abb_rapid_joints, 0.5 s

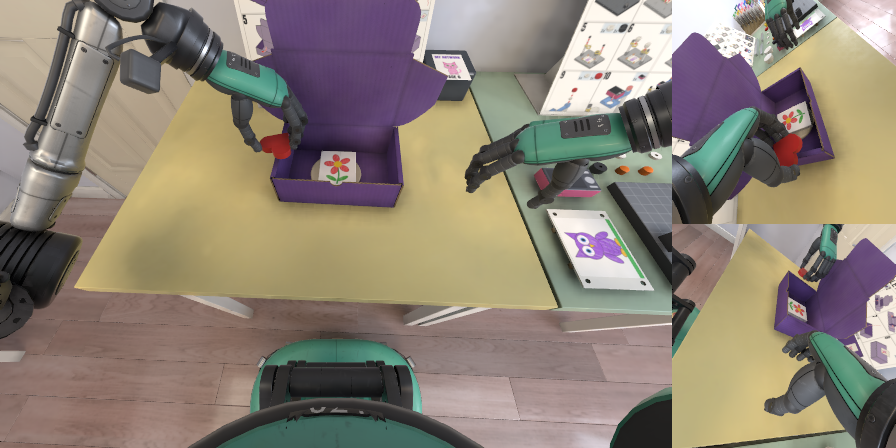R joints 0 77 23 125 107 -73 -40, 417 -268 851, 0 2 -100, 36 93 2, 80, tips 15 -1 124, 21 94 125, 4 94 125, -12 95 122, -28 96 107. L joints 63 36 -30 108 81 -92 -29, 511 103 870, 1 -1 -100, -20 98 -1, 45, tips 15 -13 124, 21 -74 126, 4 -74 125, -12 -74 122, -28 -70 109. Torso joints 133. Base. Head 0 45. Camera 196 0 1148, 48 0 -88, 0 -100 0
T_ROB_R: MoveAbsJ [0.1,76.6,23.1,125.1,107.1,-73.0,-39.7], vmax, fine, tool0;
T_ROB_R: g_MoveTo 79.9;
T_ROB_R: Set_thumb [14.8,-0.8,124.1];
T_ROB_R: Set_index [20.8,93.7,125.1];
T_ROB_R: Set_middle [3.9,94.4,125.2];
T_ROB_R: Set_ring [-12.5,94.9,121.6];
T_ROB_R: Set_little [-27.5,95.8,106.7];
T_ROB_L: MoveAbsJ [62.8,36.4,-30.2,107.8,81.0,-92.4,-28.5], vmax, fine, tool0;
T_ROB_L: g_MoveTo 45.4;
T_ROB_L: Set_thumb [15.0,-13.4,124.4];
T_ROB_L: Set_index [21.1,-73.5,125.5];
T_ROB_L: Set_middle [3.9,-74.1,125.4];
T_ROB_L: Set_ring [-12.3,-74.1,121.6];
T_ROB_L: Set_little [-28.0,-69.6,109.4];
Set_torso [133.2];
Set_base [0.0,0.0,0.0];
Set_head [0.1,45.0];

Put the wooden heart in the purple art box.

T_ROB_R: MoveAbsJ [0.2,76.7,23.1,125.2,107.1,-72.9,-39.7], vmax, fine, tool0;
T_ROB_R: g_MoveTo 79.8;
T_ROB_R: Set_thumb [15.0,-0.8,123.9];
T_ROB_R: Set_index [20.3,93.9,124.9];
T_ROB_R: Set_middle [3.7,93.7,125.0];
T_ROB_R: Set_ring [-12.5,95.1,121.6];
T_ROB_R: Set_little [-27.3,95.7,107.2];
T_ROB_L: MoveAbsJ [67.9,22.0,-41.0,96.9,77.0,-89.9,-36.6], vmax, fine, tool0;
T_ROB_L: g_MoveTo 30.4;
T_ROB_L: Set_thumb [15.7,-29.4,122.4];
T_ROB_L: Set_index [20.9,-65.1,124.1];
T_ROB_L: Set_middle [4.1,-68.7,124.1];
T_ROB_L: Set_ring [-11.8,-71.4,120.8];
T_ROB_L: Set_little [-27.9,-69.4,109.4];
Set_base [-0.1,0.0,0.0];
